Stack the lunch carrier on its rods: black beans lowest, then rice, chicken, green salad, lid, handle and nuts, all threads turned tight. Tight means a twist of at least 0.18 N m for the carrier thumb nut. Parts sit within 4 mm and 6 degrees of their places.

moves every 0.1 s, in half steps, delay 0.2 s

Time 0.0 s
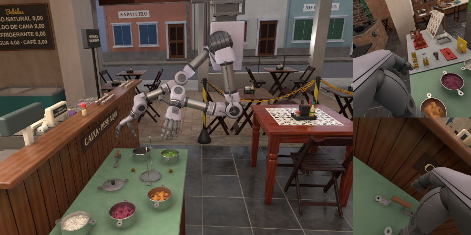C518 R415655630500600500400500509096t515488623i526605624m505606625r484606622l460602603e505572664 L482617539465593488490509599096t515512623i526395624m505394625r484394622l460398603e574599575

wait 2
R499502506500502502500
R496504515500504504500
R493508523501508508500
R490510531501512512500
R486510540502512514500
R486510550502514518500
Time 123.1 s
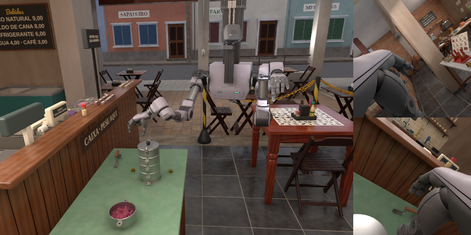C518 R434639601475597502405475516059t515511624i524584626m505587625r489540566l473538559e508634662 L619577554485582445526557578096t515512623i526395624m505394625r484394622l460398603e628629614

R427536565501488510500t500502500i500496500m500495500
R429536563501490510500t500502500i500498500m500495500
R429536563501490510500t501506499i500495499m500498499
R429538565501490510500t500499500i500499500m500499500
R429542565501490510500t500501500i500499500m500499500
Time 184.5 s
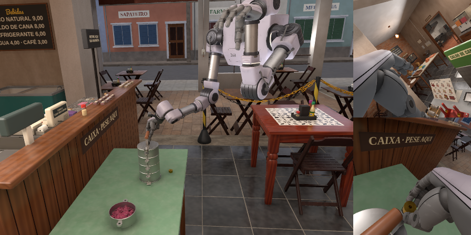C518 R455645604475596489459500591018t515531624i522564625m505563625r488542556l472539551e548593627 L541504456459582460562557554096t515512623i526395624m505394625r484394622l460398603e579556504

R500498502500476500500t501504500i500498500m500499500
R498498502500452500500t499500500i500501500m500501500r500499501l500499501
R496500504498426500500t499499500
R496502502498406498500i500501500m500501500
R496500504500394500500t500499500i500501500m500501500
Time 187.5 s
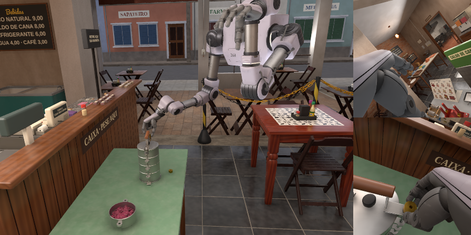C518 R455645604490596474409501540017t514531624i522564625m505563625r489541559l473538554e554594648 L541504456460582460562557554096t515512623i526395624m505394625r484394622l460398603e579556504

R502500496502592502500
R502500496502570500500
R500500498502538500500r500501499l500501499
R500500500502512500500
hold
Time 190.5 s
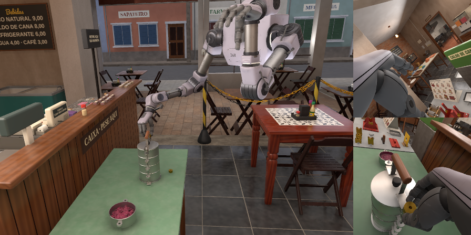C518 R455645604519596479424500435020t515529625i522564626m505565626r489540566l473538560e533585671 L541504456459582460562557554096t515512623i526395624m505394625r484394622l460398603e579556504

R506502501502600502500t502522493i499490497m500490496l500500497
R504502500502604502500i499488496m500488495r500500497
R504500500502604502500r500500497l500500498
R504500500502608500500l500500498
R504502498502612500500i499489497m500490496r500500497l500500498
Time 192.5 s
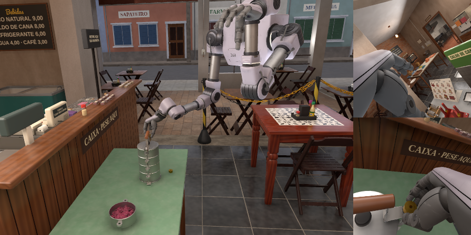C518 R455646604490596476409501541022t515529625i522566625m505566625r488542557l473539552e554595647 L541504456459582460562557554096t515512623i526395624m505394625r484394622l460398603e579556504

R496498498496400500500
R494496501496400500500t500499500r500500501l500500501
R494496501498404500500r500499505l500499504
R496498496498408498500i500499500r500499505l500499505
R496496496498416498500i500499500r500499505
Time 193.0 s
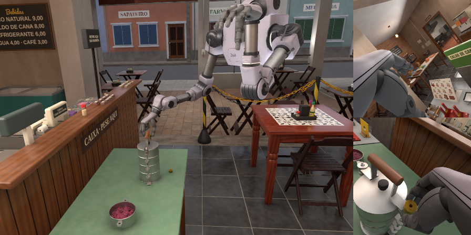C518 R455646604512596476409501458026t515527624i522568625m505567625r488542557l473539553e543589666 L541504456460582460562557554096t515512623i526395624m505394625r484394622l460398603e579556504

R498494498496448500500
Rr500500503l500500501
R502500500l500500502
Rr500500502
hold
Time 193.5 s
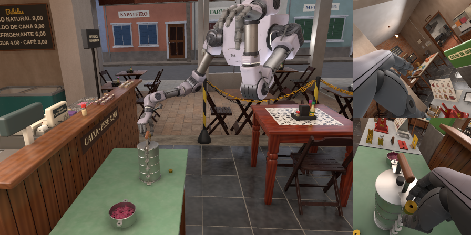C518 R455645604522596484440500420026t515527624i522567625m505567625r489540564l473538558e528583670 L541504456460582460562557554096t515512623i526395624m505394625r484394622l460398603e579556504

hold
R498500498500504500500t500504500i500496500m500496500r500500501
R498500498500512500500t500505500i499495500m500495500
R500500498500528500500t500505500i500495500m500495500
R502500500500548500500t501505499i500498499m500499499
R504502502500572500500t502514496i500495498m500496498r500500497l500500498
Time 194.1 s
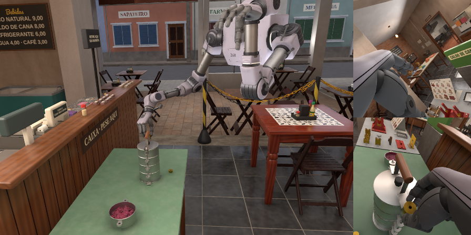C518 R455645604521596482434501425021t514528625i522564626m505564626r489540566l473538559e530584670 L541504456459582460562557554096t515512623i526395624m505394625r484394622l460398603e579556504

R504502502500592502500t503521493i499492497m500492496
R504500498500598502500i499491497r500500497l500500498
R504500498502600502500t503520493i499490497m500491496r500500497l500500498
R502500498502602502500t503520493l500500498
R502500496502610502500r500500497l500500498
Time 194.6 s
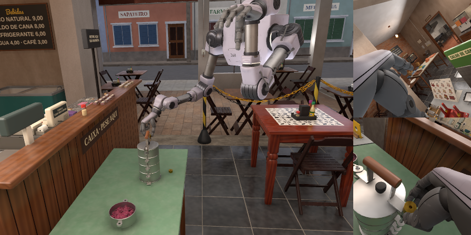C518 R455645604503596472400501491018t514531624i522563625m505563625r489540563l473538557e550592659 L541504456460582460562557554096t515512623i526395624m505394625r484394622l460398603e579556504

R502500496502610500500r500500497l500500498
R501498494502608500500
R499498494502590502500r500501497l500501498
R500498496502568502500
R498498498502536500500
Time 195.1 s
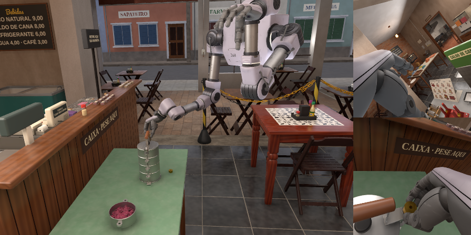C518 R455645604481596481432501573018t514530624i522563625m505563625r489540559l473538554e552595636 L541504456460582460562557554096t515512623i526395624m505394625r484394622l460398603e579556504

R498498498t505520493m500490496r500501499l500501498
R498498500500502500500
Rt504517495i499492498m500492497r500502499
Rt503514496i499493498l500501499
R498498498500496500500t503512497i500494498m500494498
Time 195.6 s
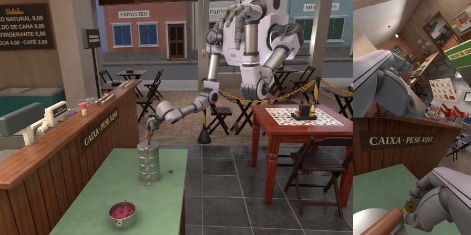C518 R455645604475596489459500591018t514531624i522563625m505564625r488542556l472540551e548593627 L541504456460582460562557554096t515512623i526395624m505394625r484394622l460398603e579556504

R496498500500478498500t501504499i500498499m500498499r500499500
R496498502500454498500t500500499i500500499m500501500l500499501
R494498503500426500500t499500500i500501500
R496500502500402500500t500500499m500501500
R496500504500394500500m500501500
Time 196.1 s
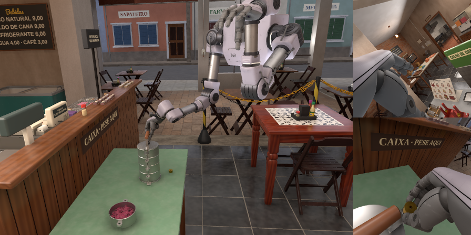C518 R455645604478596485444500583020t514529624i522564625m505564625r488543556l472540551e550594632 L541504456460582460562557554096t515512623i526395624m505394625r484394622l460398603e579556504

R496498504498394500500t500499500i500502500m500502500
R496498502498398500500m500501500
R496500502498400498500i500501500
R496500502498400498500
R496498500498404498500r500499503l500499502
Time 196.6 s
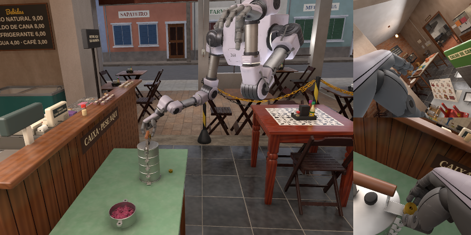C518 R455645604502596473400500493025t514527624i522566625m505567625r488542556l472540552e547591662 L541504456460582460562557554096t515512623i526395624m505394625r484394622l460398603e579556504

R496500500500406498500i500501500r500499505l500499504
R496498498498416498500r500498506l500499505
R498496498498446498500t501500500r500499505l500499504
Rr500499504l500499503
hold
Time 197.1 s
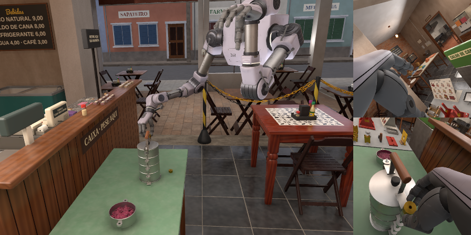C518 R454645604521596483437500422025t514527624i522567625m505567625r489541561l473538556e527583669 L541504456459582460562557554096t515512623i526395624m505394625r484394622l460398603e579556504

R500500500500500500500m500501500r500500502l500500501
Rt500501500i500499500m500499500r500500502l500500502
R502502502498504500500t500504500i500496500m500496500
R504502502498512500500l500500501
R504502502500530500500t500504500i500496500m500496500
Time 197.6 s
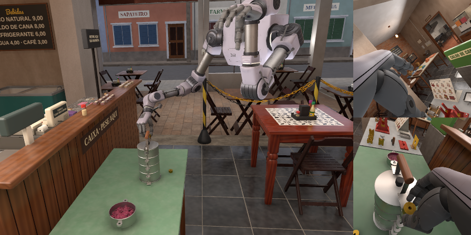C518 R454645604522596484440500420024t515527624i522567625m505566625r489540565l473538559e527583669 L541504456459582460562557554096t515512623i526395624m505394625r484394622l460398603e579556504

R504502502500550500500t500503499i500498499m500498499
R506502501500572500500t502513496i500495498m500495497r500500498l500500498
R506502501500590500500t503520493i499491497m500491496r500500497
R506502499500600500500t503521493i499489497m500490496l500500497
R504500498500602500500r500500497
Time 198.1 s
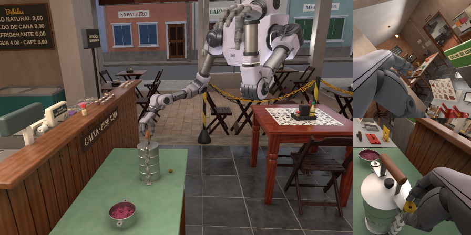C518 R455645604513596475411501454018t514531624i522565625m505564625r489540565l473538559e537586670 L541504456459582460562557554096t515512623i526395624m505394625r484394622l460398603e579556504

R504500498500606500500i499488496r500500497l500500498
R504500496502608502500l500500498
R504500496502612502500r500500497l500500498
R502500496502608500500
R502500496502590500500t504520493i499489497r500501497l500501498
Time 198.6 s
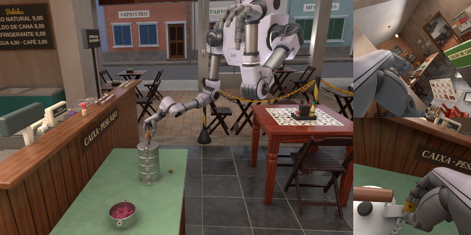C518 R455645604487596475413501550017t514531624i522564625m505562624r489540560l473538555e554594648 L541504456460582460562557554096t515512623i526395624m505394625r484394622l460398603e579556504

R502500496502568500500
R500500498502540500500
Rr500501499l500501498
hold
hold
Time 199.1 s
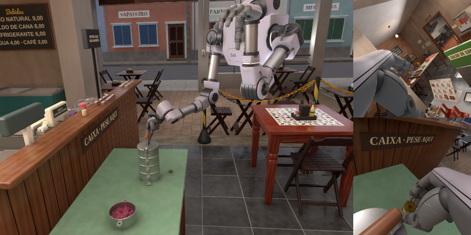C518 R455645604475596488459500591017t515531624i522564625m505562624r488541557l473539553e548594628 L541504456459582460562557554096t515512623i526395624m505394625r484394622l460398603e579556504

Rt502510497i500494498m500496498
Rt500499500i500499500m500499500l500500501
Ri500501500m500501500
hold
Rt500500499i500501500m500501500
Rt500499500i500501500m500501500
R500498500t500495500i500505500m500505500r500499501l500499501
R500494500t501491500i501508500m500511500r500499505l500499504
R500474502t501492500m500509500r500498506l500499505
R504454504500496498500r500499506l500499505
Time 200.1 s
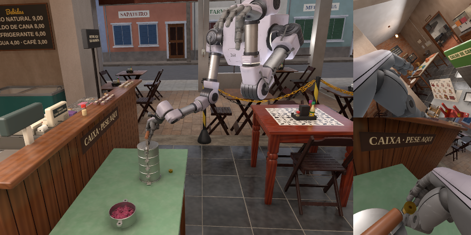C518 R455645604475596488459500591024t514527624i522567625m505565625r488542557l473539552e548594628 L541504456459582460562557554096t515512623i526395624m505394625r484394622l460398603e579556504

R512442515503486494500r500500505
R521444528507476489500t500500501m500500501l500500502
R528462533507468487500r500500502l500500501
R530486533509466489500
R530498533511468489500
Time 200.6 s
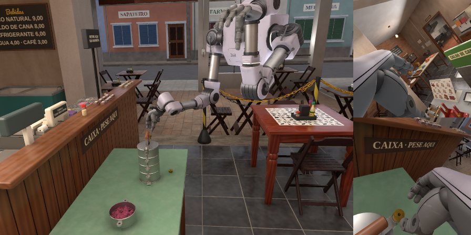C518 R458633607480597488450500586040t515519624i523574625m505574625r489540565l473538559e551594632 L541504456459582460562557554096t515512623i526395624m505394625r484394622l460398603e579556504

R530500535511468489500
R528500533511466489500
R528500533511466491500
R530500533511468491500
R532500535513468490500
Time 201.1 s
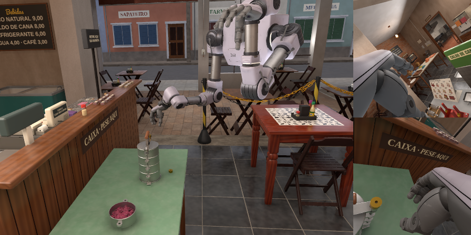C518 R467631616494600493425500566039t515520625i523574625m505574626r489540566l473538559e558595645 L541504456459582460562557554096t515512623i526395624m505394625r484394622l460398603e579556504

R532500533513466492500
R532500533513466494500
R530500533513468494500
R532500533513468494500
R532500533514468496500
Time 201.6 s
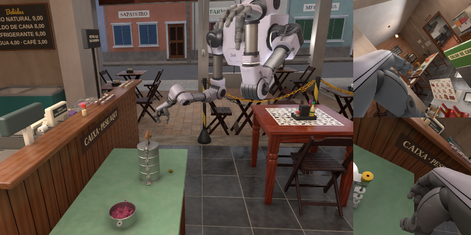C518 R476631626502600505408500539039t515520625i523574625m505574626r489540566l473538559e566593658 L541504456459582460562557554096t515512623i526395624m505394625r484394622l460398603e579556504

R532500533514468496500
R534500532516466498500
R532502533514468498500
R534502532514468500500
R530500531514470500500
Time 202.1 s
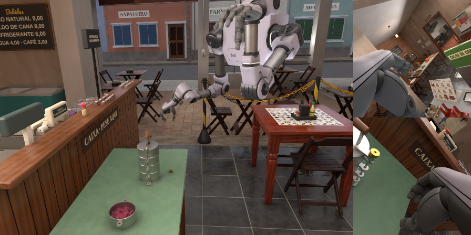C518 R486631636501598521400500506039t515520625i523574625m505574626r489540566l473538559e577586674 L541504456459582460562557554096t515512623i526395624m505394625r484394622l460398603e579556504

R525500523510476501500
R516500516506484501500
R509502509504492500500
hold
hold
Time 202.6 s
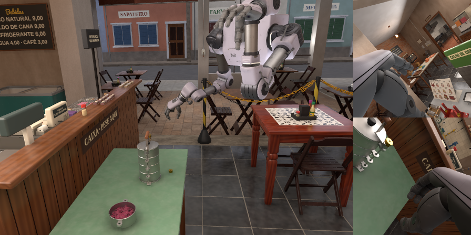C518 R492631643495595530401500484039t515520625i523574625m505574626r489540566l473538559e582580682 L541504456459582460562557554096t515512623i526395624m505394625r484394622l460398603e579556504

B500500501
B503503510
B509509527
B515515544
B519519555
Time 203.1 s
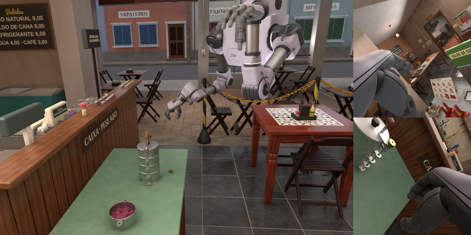C518 R491631640495595531402501481039t515520625i523574625m505574626r489540566l473538559e582580682 L544505454460582459561557555096t515512623i526395624m505394625r484394622l460398603e580556503

B520520559
B519519557
B515515545
B509509529
B503503511
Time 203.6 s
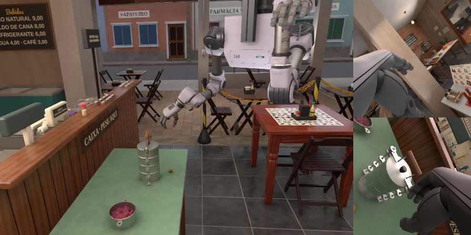C518 R486631601488595529408501461039t515520625i523574625m505574626r489540566l473538559e566580662 L576504430469582452548557567096t515512623i526395624m505394625r484394622l460398603e600556487

hold
hold
hold
hold
R500528500
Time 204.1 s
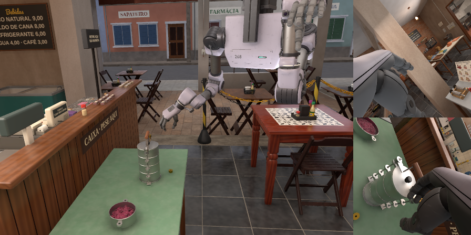C518 R486631595488595529409501458039t515520625i523574625m505574626r489540566l473538559e562580657 L581504428471582451546557568096t515512623i526395624m505394625r484394622l460398603e605556483

R500558500
R502584500
R500598500
R500610498
R500608500
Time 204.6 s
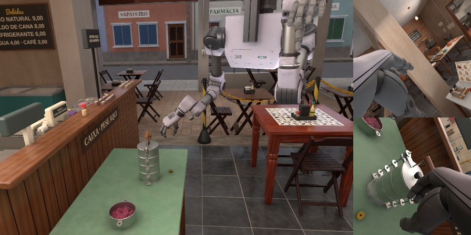C518 R486646595488595529409501458039t515520625i523574625m505574626r489540566l473538559e564581654 L581504428471582451546557568096t515512623i526395624m505394625r484394622l460398603e605556483

R502608500
R500608500
R500606500498500500500
R500600500
R502580502
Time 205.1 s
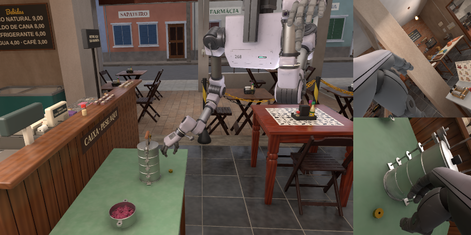C518 R486679595487595529409500458039t515520625i523574625m505574626r489540566l473538559e561589641 L581504428471582451546557568096t515512623i526395624m505394625r484394622l460398603e605556483

R502556502
R500528502
R500508502
hold
hold
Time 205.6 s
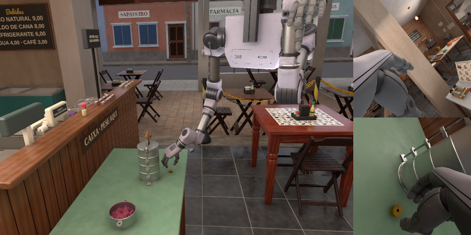C518 R486692595487595528409500458039t515520625i523574625m505574626r489540566l473538559e556591634 L581504428471582451546557568096t515512623i526395624m505394625r484394622l460398603e605556483

R498516500
R498530500
R498532500500500502500
R500532500
R500530500
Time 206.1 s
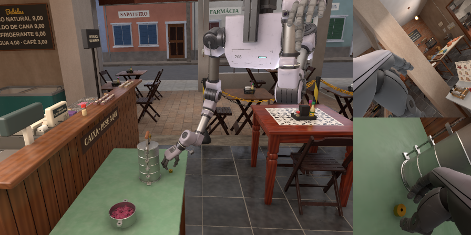C518 R486697595487595528409500458039t515520625i523574625m505574626r489540566l473538559e553592631 L581504428471582451546557568096t515512623i526395624m505394625r484394622l460398603e605556483

R500524500
R500514502
hold
hold
Rt500503500i500499501m500498500
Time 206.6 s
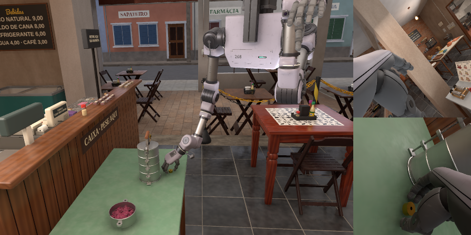C518 R486702595487595528409500458039t515520625i523573625m505574626r489540566l473538559e550593627 L581504428471582451546557568096t515512623i526395624m505394625r484394622l460398603e605556483

Rt500506500i500496501m500494500
Ri500495500
Rt500505500i499493500m500494500
Rt500505500i499492500m500494500
Rt500505500i499493500m500494500
Rt500505499i499492499m500494499
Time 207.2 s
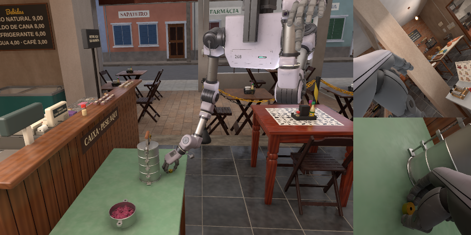C518 R485702595486595528409499458025t515527625i522567626m505566626r489540566l473538559e550593628 L581504428471582451546557568096t515512623i526395624m505394625r484394622l460398603e605556483

Rt500500499i499491499m500499499
Rt500506499i500495499m500497499
Rt501513497i500494498m500495498r500500498l500500498
Rt502521494i499492497m500492497r500500497
Ri499491497l500500497
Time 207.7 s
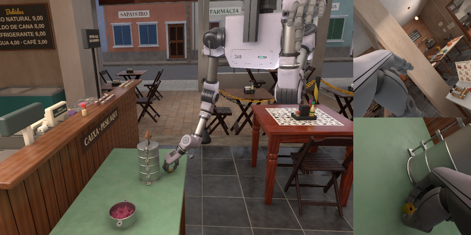C518 R486702595486595528409499458019t515529625i522563626m505562625r489540565l473538559e550593628 L581504428471582451546557568096t515512623i526395624m505394625r484394622l460398603e605556483

R502498500i499489496m500491496r500500497
R500478500r500500497l500500498
R500450500l500500498
R498422500i499489497m500492497r500500497l500500498
R500406500
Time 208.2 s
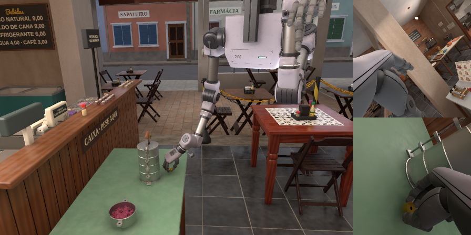C518 R486698595487595528409500458017t515530624i522563626m505562625r489540561l473538555e551593629 L581504428471582451546557568096t515512623i526395624m505394625r484394622l460398603e605556483

R500394500r500501497l500501498
R502394502
R500394500
R498396500r500501499l500501498
R498392500
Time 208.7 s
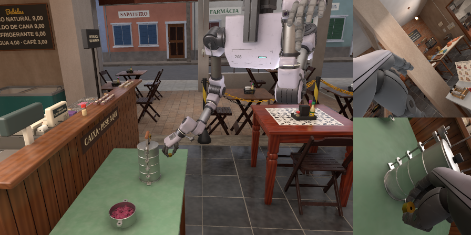C518 R486672595487595528409500458017t515530624i522563626m505562625r488541557l473539553e562587643 L581504428471582451546557568096t515512623i526395624m505394625r484394622l460398603e605556483

R498396500
R498394498500498500500r500501499l500501500
R495398494500496500500
R486408483500488500500
R476418468500478500500
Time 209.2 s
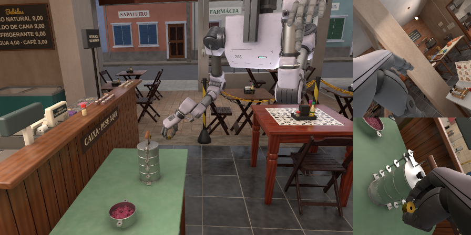C518 R486643595487595527410500457017t515530624i522563626m505562625r488542556l472540551e564581654 L581504428471582451546557568096t515512623i526395624m505394625r484394622l460398603e605556483

R469446459502470500500
R466474454500466500500
R464492452500466500500
R467498457500468502500
R474500465498474500500
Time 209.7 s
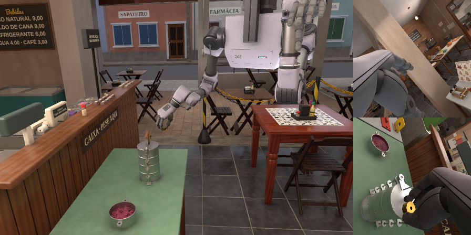C518 R477627584480595523425500434017t515530624i522563626m505562625r488543556l472540551e549580657 L581504428471582451546557568096t515512623i526395624m505394625r484394622l460398603e605556483

R483500478500484500500
R493500489500492500500
R500500496498496500500
hold
hold
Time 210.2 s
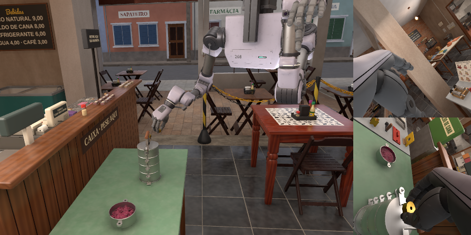C518 R473627578476595520435500424017t515530624i522563626m505562625r488543556l472540551e543581656 L581504428471582451546557568096t515512623i526395624m505394625r484394622l460398603e605556483

hold
hold
B503502496
B512509483
B524518467
B536526453
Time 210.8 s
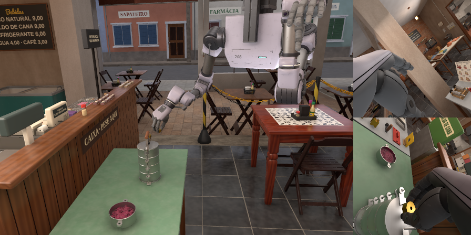C518 R473627579476595519435499424017t515530624i522563626m505562625r488543556l472540551e543580656 L581504427471582451546557568096t515512623i526395624m505394625r484394622l460398603e605556483

B542530445
Rt503518495 B543531443
B540529448
B532523459
B520515473
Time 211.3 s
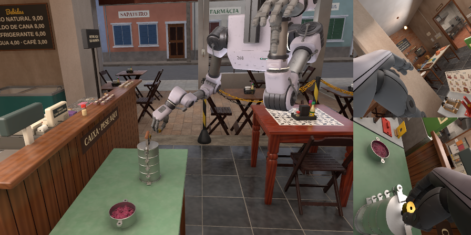C518 R473627578480595523423499436017t515530624i522563626m505562625r488543556l472540551e556580642 L553504410463582457558557559096t515512623i526395624m505394625r484394622l460398603e586556461

B507505489
hold
hold
hold
hold
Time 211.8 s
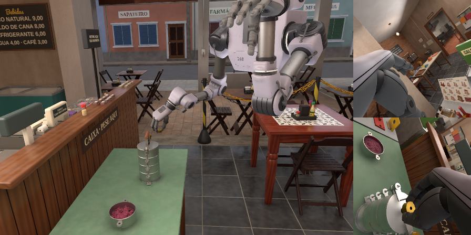C518 R473627578482595525418499443017t516530625i522563626m505562625r488543556l472540551e561580634 L537504404459582461563557554096t515512623i526395624m505394625r484394622l460398603e575556451

hold
R489500491500492500500
R476500481498482498500
R463498472498474498500
R456498465498468498500
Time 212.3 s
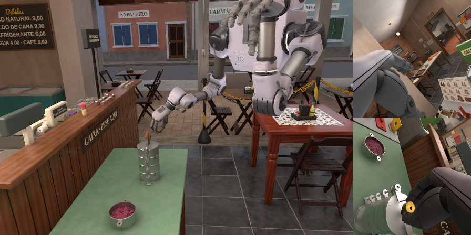C518 R470627576481595523422499438017t516530625i522563626m505562625r488543556l472540551e558580635 L538504404459582460562557554096t515512623i526395624m505394625r484394622l460398603e576556451

R455504461498466496500
R453512461498466496500
R458532467496470498500
R465552472498474498500
R482554484500486498500
